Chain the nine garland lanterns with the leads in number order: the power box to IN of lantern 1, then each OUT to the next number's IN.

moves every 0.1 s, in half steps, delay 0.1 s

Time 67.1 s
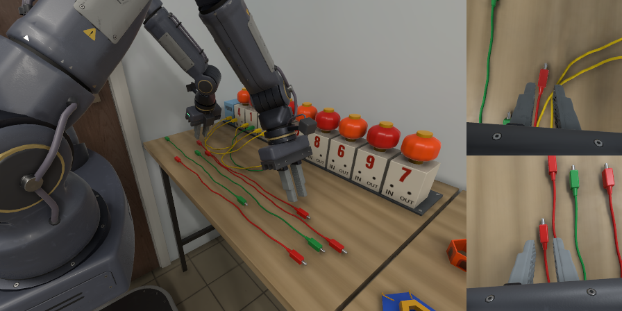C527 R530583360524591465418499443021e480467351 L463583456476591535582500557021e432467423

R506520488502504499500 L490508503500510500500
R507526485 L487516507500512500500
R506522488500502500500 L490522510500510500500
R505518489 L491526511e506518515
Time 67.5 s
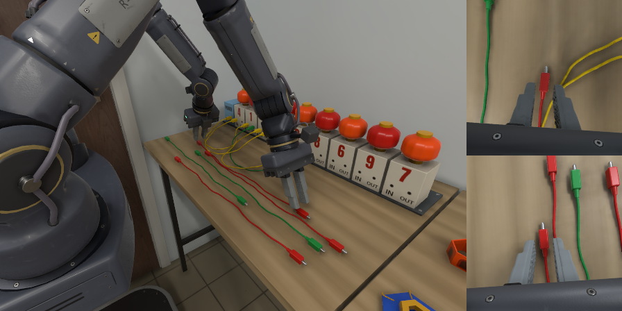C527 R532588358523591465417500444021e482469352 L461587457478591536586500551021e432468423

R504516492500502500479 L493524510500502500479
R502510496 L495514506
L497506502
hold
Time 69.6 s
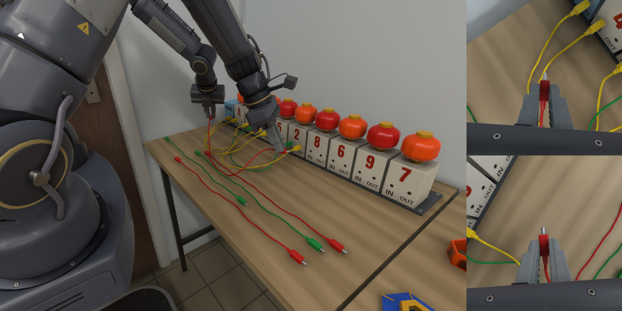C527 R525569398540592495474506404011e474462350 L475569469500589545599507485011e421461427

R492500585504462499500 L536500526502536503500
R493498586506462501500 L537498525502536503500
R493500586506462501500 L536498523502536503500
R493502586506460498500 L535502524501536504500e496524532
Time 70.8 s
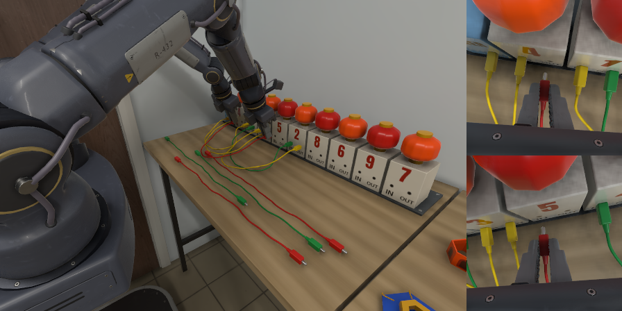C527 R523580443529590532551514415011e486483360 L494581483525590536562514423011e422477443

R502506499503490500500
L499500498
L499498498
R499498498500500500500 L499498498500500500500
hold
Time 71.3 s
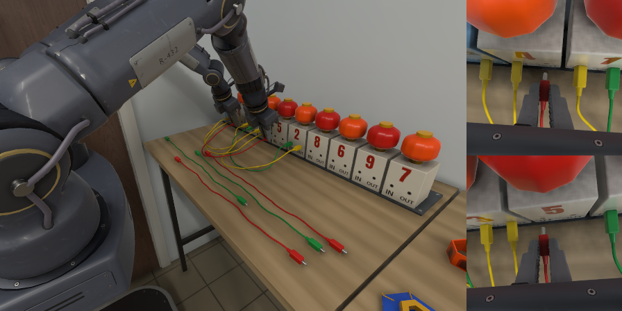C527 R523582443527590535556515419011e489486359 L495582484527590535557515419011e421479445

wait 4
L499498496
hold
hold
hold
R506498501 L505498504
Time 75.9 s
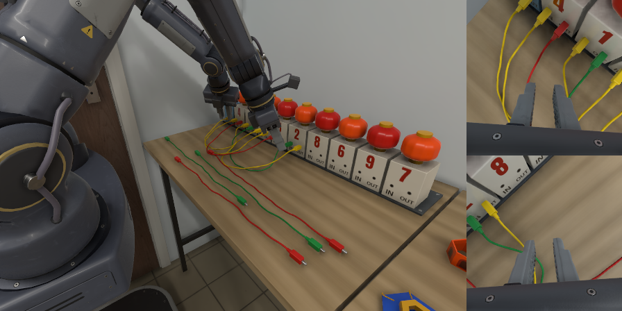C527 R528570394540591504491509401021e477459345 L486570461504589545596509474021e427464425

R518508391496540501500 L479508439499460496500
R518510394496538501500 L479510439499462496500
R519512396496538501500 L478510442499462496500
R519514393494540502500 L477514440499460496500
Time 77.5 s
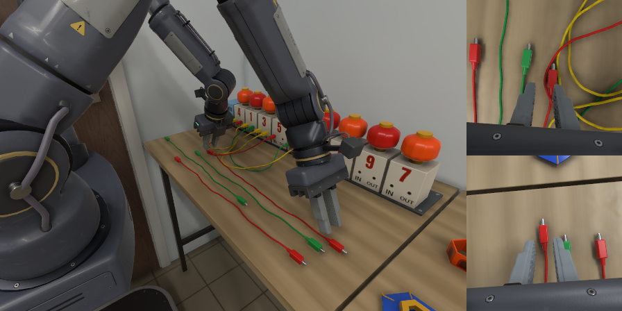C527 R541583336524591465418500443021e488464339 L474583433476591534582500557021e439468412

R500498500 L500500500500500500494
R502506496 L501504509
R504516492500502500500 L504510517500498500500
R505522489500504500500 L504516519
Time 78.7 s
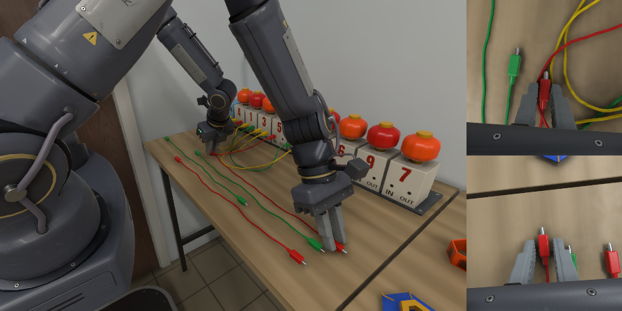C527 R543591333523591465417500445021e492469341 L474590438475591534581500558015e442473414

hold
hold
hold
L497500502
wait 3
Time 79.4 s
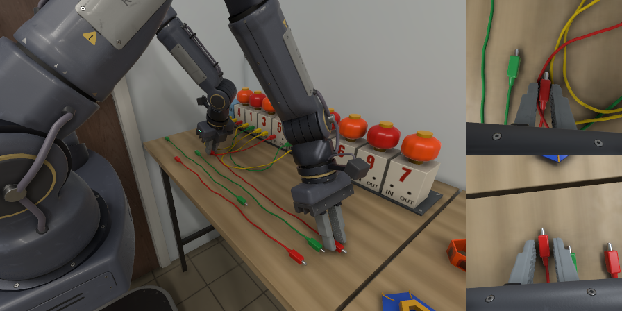C527 R543591333523591465417500445021e492469341 L474590438475591534581500558015e442473414

R499500498 L498498501508500504500
L498498501512500506500
L499498498509500506500
R499500498499502498500 L497498500
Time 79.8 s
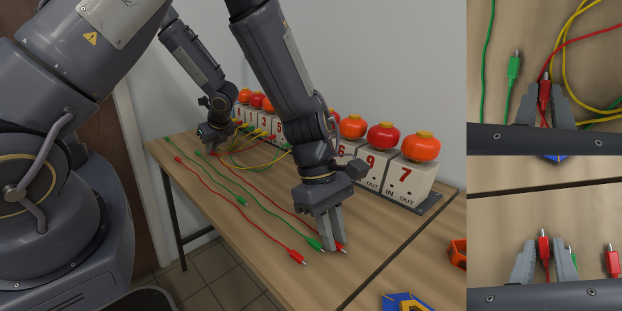C527 R543591333523591465417500445021e492470341 L474590438472588539581500558015e445475411

hold
hold
hold
R498498501500498500479 L499500498500500500485
hold
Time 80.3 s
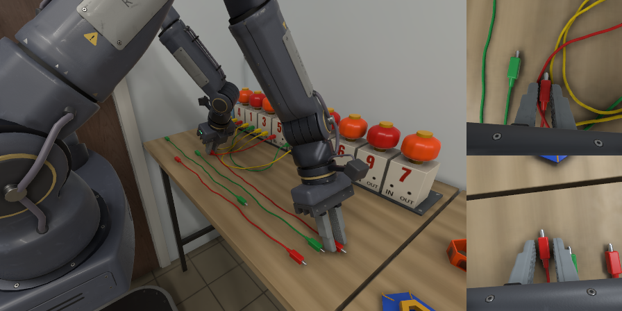C527 R543591333523590464416500445021e492470342 L474590438472588539581500558015e445475411

hold
R499498498 L498498501
hold
hold
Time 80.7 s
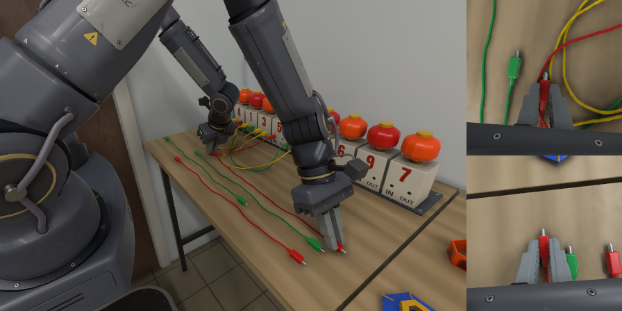C527 R543591333523590464417500445011e492470342 L474590438472588539581500558011e445475411

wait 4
R497486500 L499486498
R497462500 L499464498
R495438503500494500500 L501440494499508498500
R491420511500482500500 L504422492499518498500e458450500
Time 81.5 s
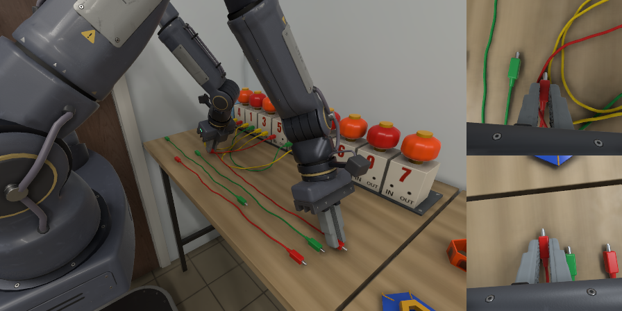C527 R543586333524590465417500445011e489465339 L474586438472588539582500558011e441470411

R490420524500470500500 L513424488500528500500e460454499
R493430539497464500500 L525432487500536500500
R500452549497462500500 L538456488497538500500
R506472557497462500500 L550472494497538500500
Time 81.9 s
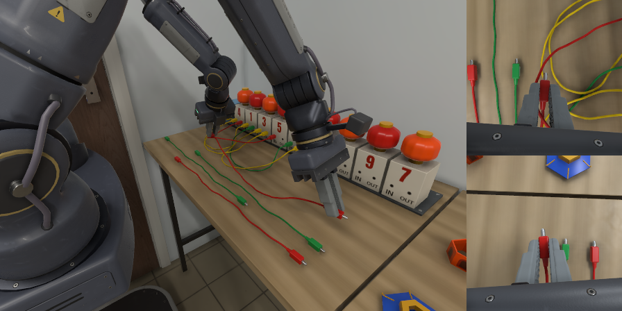C527 R542573338530590469428500430011e483457334 L477572436480588543591500542011e435463410

R513484562498460501500 L555486498499540498500
R516494564498460501500 L555494498499540498500
R516498564500460500500 L556498497498540497500
R515500563500460500500 L556500499498538497500
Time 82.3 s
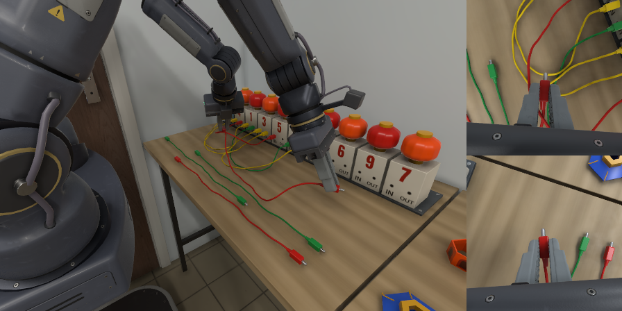C527 R544569350537590477451498413011e481456334 L488569435493589545599500515011e435463410

R514500564500460500500 L556500499499540498500
R516498564499462498500 L555498498499540498500
R516498564497460500500 L558498498499540498500
R515498563498460501500e523518498 L556498499497538500500
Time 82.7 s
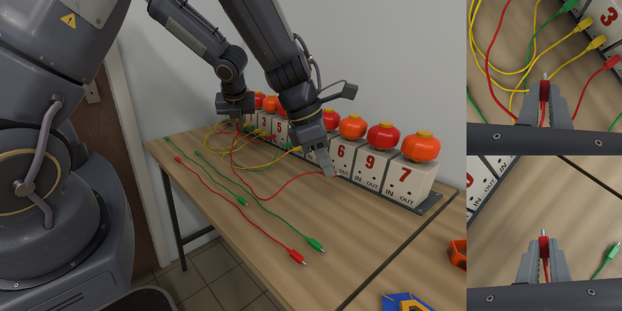C527 R548569364542590487477497403011e483458335 L500569435507589544599499487011e436465412

R516498564500460500500e527520496 L556500497496538498500
R516500564500460500500 L556500499498540497500
R514506564500460500500 L556506499498540497500
R514516561500460500500 L555516498499540498500
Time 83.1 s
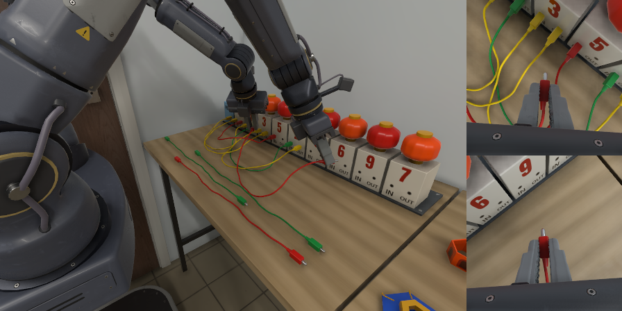C527 R552569379543590500509496401011e489463336 L513569435521590538590497457011e438470417

R515526558499462498500 L552526497499538498500
R514538554497462500500 L549536500499538498500
R511542546498462501500 L540540501498538497500
R509542533500460500500 L531540502498540497500
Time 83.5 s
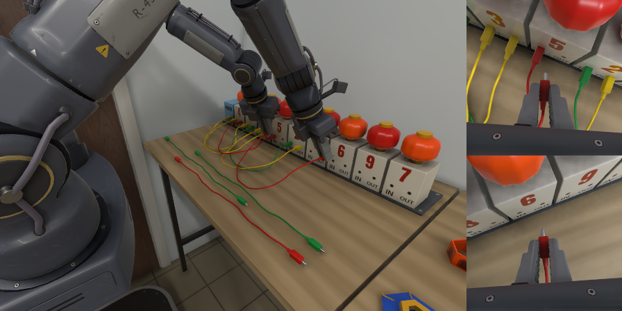C527 R555575390542590509533494406011e494469337 L523574435530590531577497436011e441476421

R507532520500466500500 L521530502499534498500
R505522511500474500500 L510522503499526498500
R503510505500486500500 L504508502499514498500
hold
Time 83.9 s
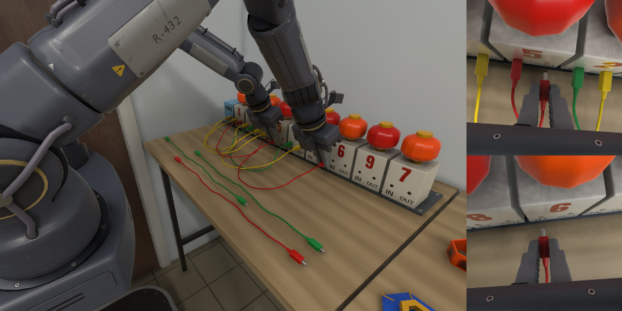C527 R557582395538591519555494416011e500476336 L529581435537590522559495420011e442483427

R497498500 L499500498500502500500
R497498500500500500500
hold
R499498498
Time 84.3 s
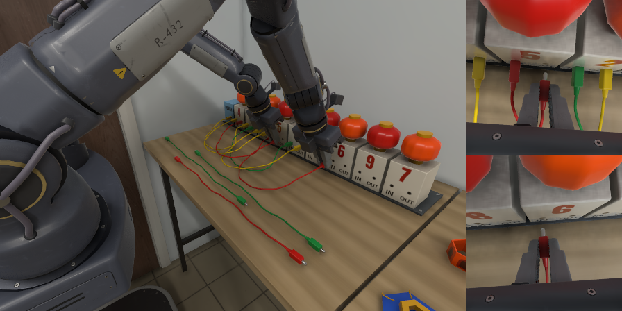C527 R557582395538590520557494418011e501477335 L529582436538590520557495418011e442484428

hold
R503498500 L501498502
R509498506 L507498507
R514498510 L510498510498500501500
R513498508 L511498512
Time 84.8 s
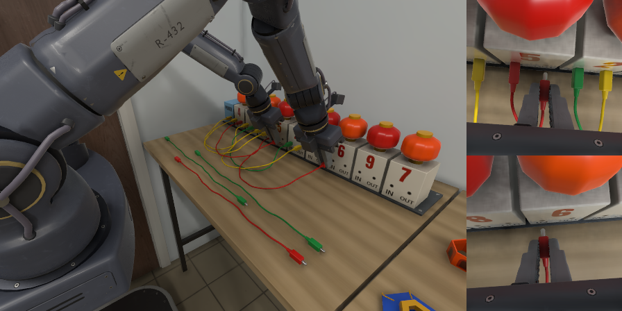C527 R558582396538590520557494418011e502478336 L530582436538590520557495418011e442486428

R511498509 L513496511e504522512
R513496511502498499500 L513496511
R517496513 L518496514
R520494515 L520496518
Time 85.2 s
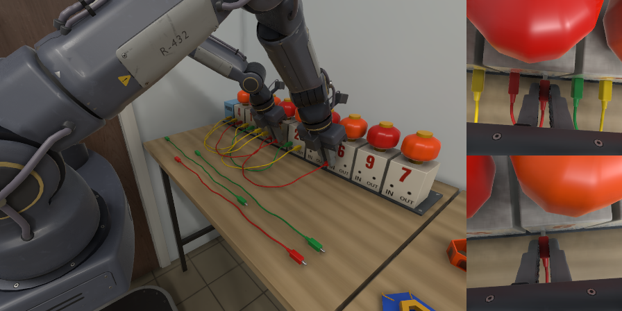C527 R560583397537591519557494418011e503480336 L532582438537591519557494418011e443488430

R520494515 L517496517
R515494511502500496500 L513496515
hold
hold
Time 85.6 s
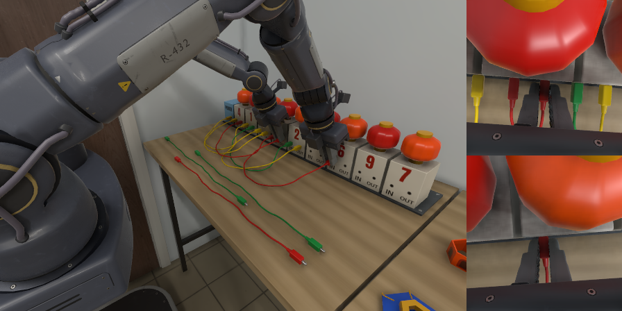C527 R561583398536591519557494418011e504483336 L533582439535592518557494418011e444491430

R504496502 L503498505
R494498495 L493500497
R491498494 L492500496
L492498496
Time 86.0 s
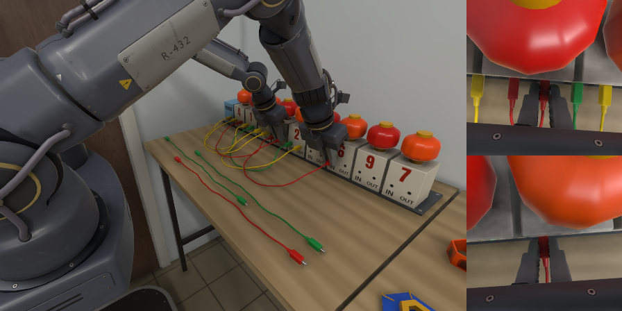C527 R561583398538591520557494418011e504481336 L533582439537591519557494418011e443489430

hold
L493498497
R495496496498500501510 L493498497500500500510
R496496498 L496498498
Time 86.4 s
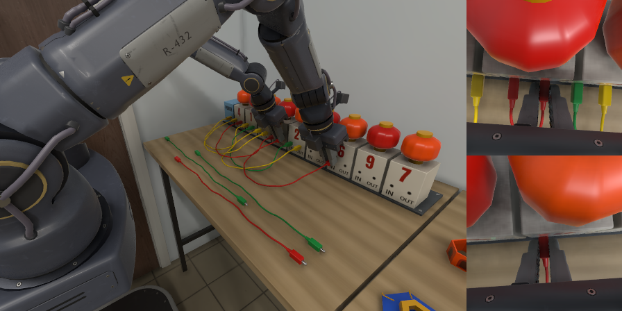C527 R561583398538590520557494418011e503480336 L533582439538590520557494418011e443488430

hold
R497496500 L496498498
hold
hold
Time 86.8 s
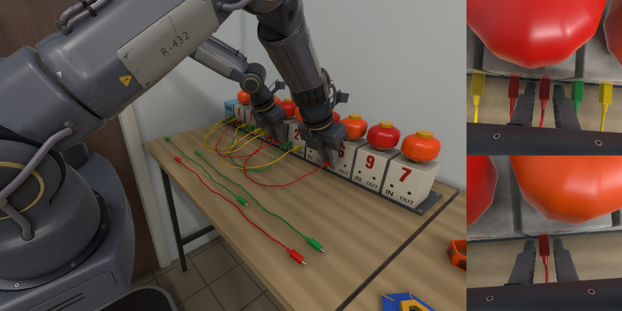C527 R561582398538590520557494418021e503480336 L532582438538590520557494418021e443488430

R497498500 L499496498
R495492496 L495492496
R491484494502502499500 L491484494500496500500
R483472490502512499500 L484470492500488500500
R478460486502522499500 L476460487501478502500
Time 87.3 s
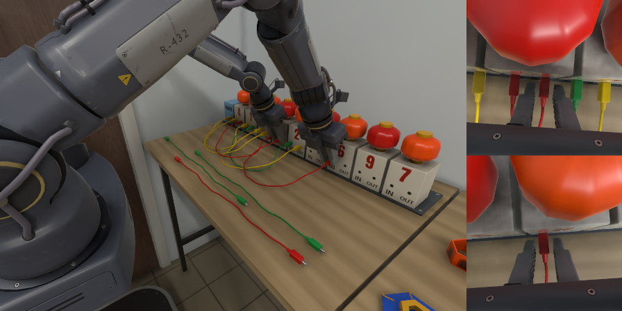C527 R560581397538590520557494418021e502479335 L532581438537591520558494419021e442487429

R470456475500532500500 L462456485501470502500
R465458461500538500500e462454502 L450460482501464502500
R462468451502540499500e463458500 L439470487501462502500
R463478445502540499500e461462501 L433478489500460503500
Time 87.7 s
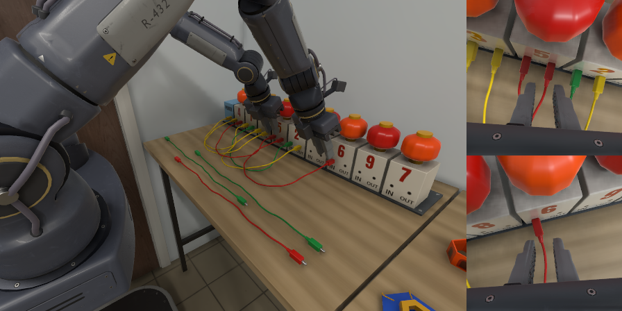C527 R554572391542590511535495407021e493467336 L523572435531591529575495434021e439474422

R464488442503538500500e463468504 L431488493500460503500
R465492441501538502500 L431492493501462502500
R466496438500540500500 L431498493501462502500
R467500437500540500500 L429500494500460503500e487478485
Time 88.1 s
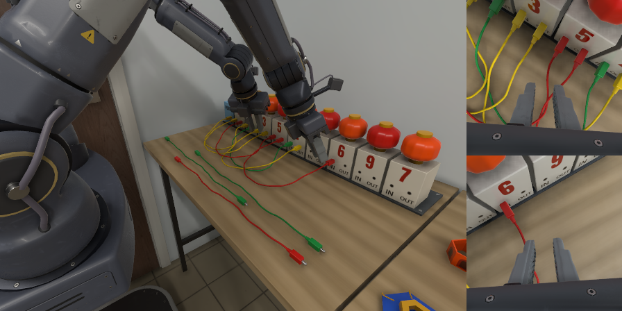C527 R547570379544590500508496400021e485460337 L509570433521591536590496457021e436466416

R469502439502538499500 L429504497500460503500e489484491
R470504438502538499500 L430506498501462502500
R470506438503540500500 L429508497501462502500
R469510436501540502500 L429510497501460502500
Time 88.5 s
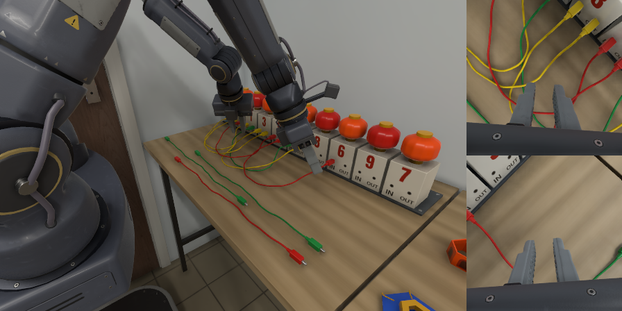C527 R541571366543590489480498402021e480457337 L495571432509591541599497484021e433462413

R470512438500540500500 L433512499500462503500
R473514438500540500500 L432514502500462503500
R475518437502540499500 L431518503498460501500
R475520437502538499500 L432520502501460502500
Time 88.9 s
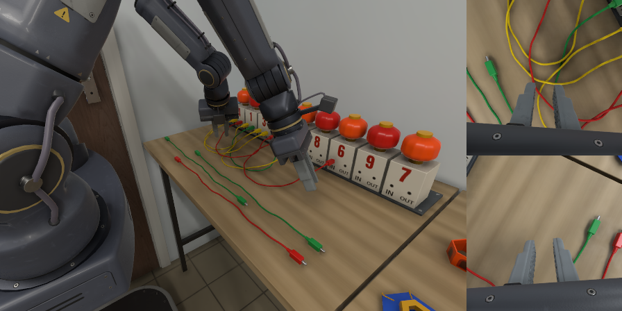C527 R536573355538590480456498410021e478456338 L483573432498591541600499508021e432461412

R477524440503538500500 L436524504501460502500
R482526444501540502500 L440528506501462502500
R488528452501540502500 L451530508500462503500
R493526466500538500500 L466526507500464503500
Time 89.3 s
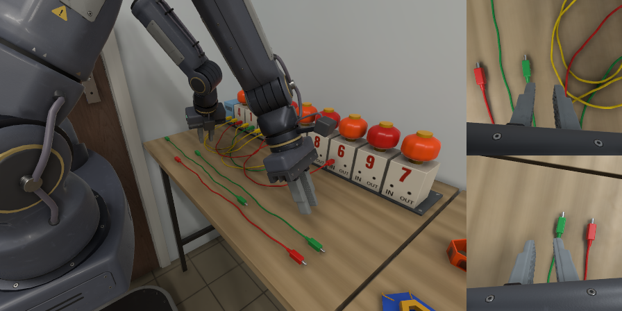C527 R531579341530590470430499428021e479458340 L468579433484591539592499539021e433462411

R497522478502530499500e522520507 L477520506500470500500e512518513
R499514488502520499500 L488514504500480500500
R499504496500510500500 L494506502500490500500
hold
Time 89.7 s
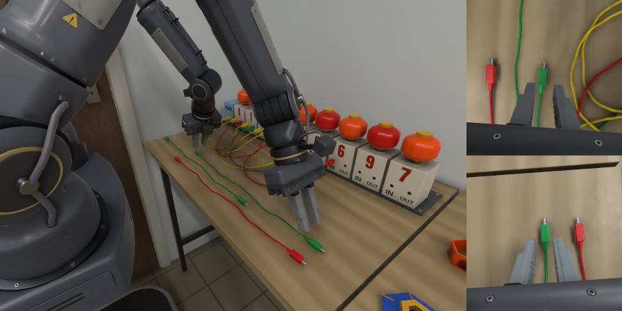C527 R531583337525591466418500442021e482461341 L465583435477591535583500555021e435464413

hold
L499498498500500500500
R499502498 L497502500
R504518492502502499500 L492518506500502500500
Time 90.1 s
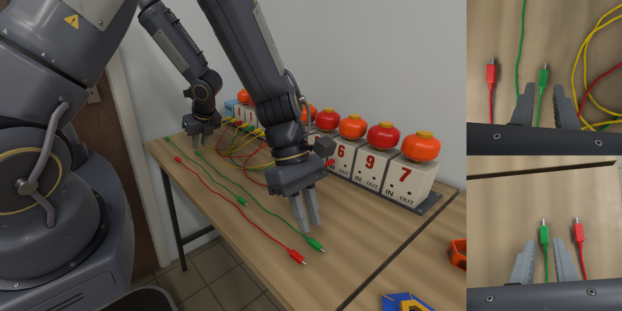C527 R531583337524591465418500443021e483461342 L465583435476591535583500557021e435465413

R507534485502504499500 L484534512500504500500
R508536484 L485538513
R505528487500502500479 L488530511500502500479
R504516492 L493516507
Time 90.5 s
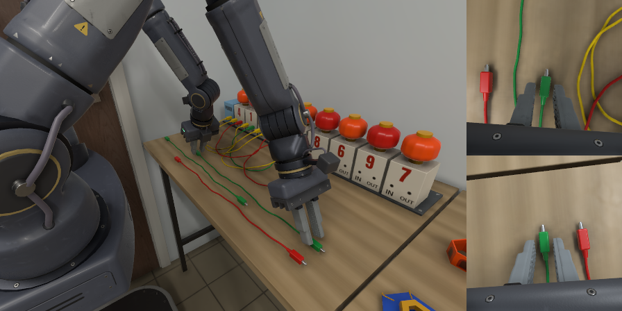C527 R533589335523591465416500445021e485465344 L462590437476591535584500555021e438467414

R501506494500500500500
hold
L499500498
hold
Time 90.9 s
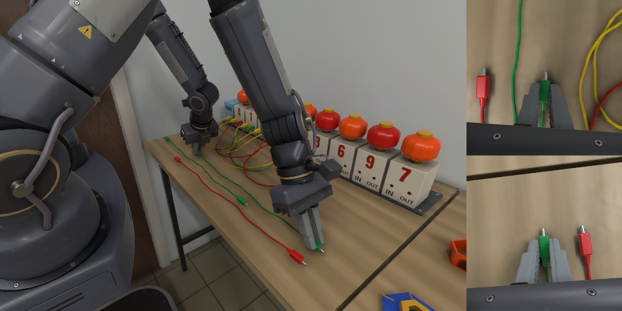C527 R533591334523591465416500445011e487467344 L462591438477591535584500555011e439469414

R498494501 L500496500
R498476501 L499476498
R498450501500496500500 L502450496500502497500
R499428498498486501500 L512426482499512496500
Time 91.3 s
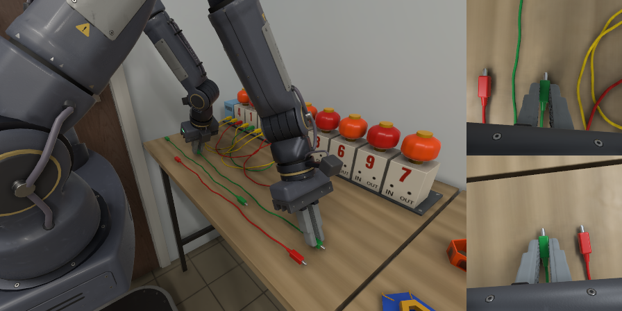C527 R533586334524591465417500444011e485463342 L462586437478591535584500554011e436465414

R502418499497476500500 L526416467498522494500
R511424505497468500500 L548424451500532493500e461460483
R521440512496464501500 L568442444499536491500
R535462522496462501500 L587462443499538491500
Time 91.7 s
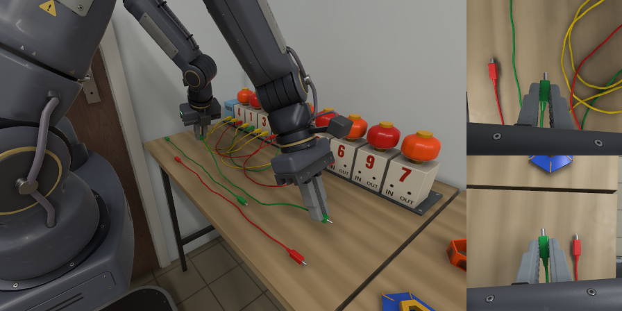C527 R535571335530590469430499428011e479454332 L471572428489592538593496536011e428457410

R544478527496460501500 L600478448497538490500
R548492530496460501500 L601492452497538490500
R548496532497460500500 L601498452498538487500
R548498532497460500500 L603498451498538487500
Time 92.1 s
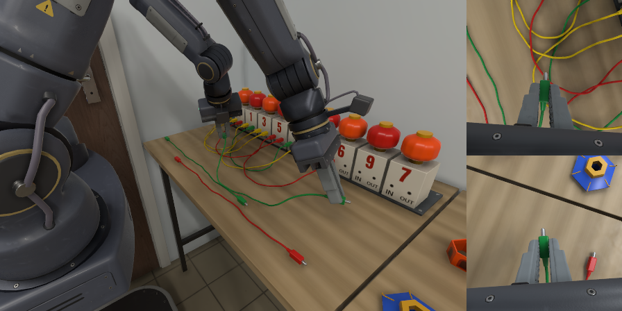C527 R544569341537590475451496413011e481454330 L490569419504593537599490513011e432459407

R549498531497462500500 L604498453497536490500
R550498533496460501500 L606498452497538490500
R550498533496460501500 L602500454497538490500e537540500
R550498533497460500500 L604498453498538487500e538544502
